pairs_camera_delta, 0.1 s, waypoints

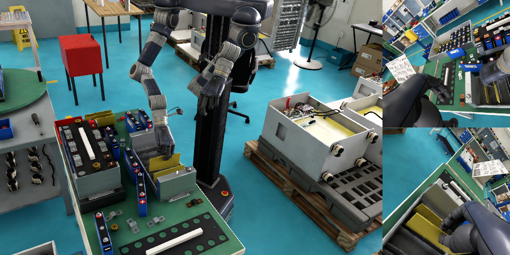R -112 126 1339, -17 87 47, 48 49 -73, 0, tips 15 40 125, 24 54 125, 6 54 126, -10 42 57, -22 41 52. L 62 -73 1219, -6 83 55, 53 -44 72, 40, tips 15 -19 124, 24 -74 126, 6 -74 125, -10 -40 66, -21 -39 59. Base. Camera 962, 6 -83 -55

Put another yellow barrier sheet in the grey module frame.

R: position x=+3 y=+9 z=+7 rotation rx=+0.0 ry=-0.1 rz=+0.3 thumb thumb_x=+1 thumb_y=+10 thumb_z=-3 index index_x=-1 index_y=-4 index_z=-1 middle middle_x=+0 middle_y=-4 middle_z=-2 ring ring_x=+0 ring_y=+0 ring_z=+0 little little_x=+1 little_y=+0 little_z=+1 | L: position x=+0 y=+0 z=+0 rotation rx=+0.0 ry=+0.0 rz=-0.2 grip=+1 thumb thumb_x=+0 thumb_y=+0 thumb_z=+0 index index_x=+0 index_y=+0 index_z=-1 middle middle_x=+0 middle_y=+0 middle_z=+1 ring ring_x=+0 ring_y=+0 ring_z=+0 little little_x=+0 little_y=+0 little_z=+0 | base forward=+1 left=-1 turn_left=+0.0
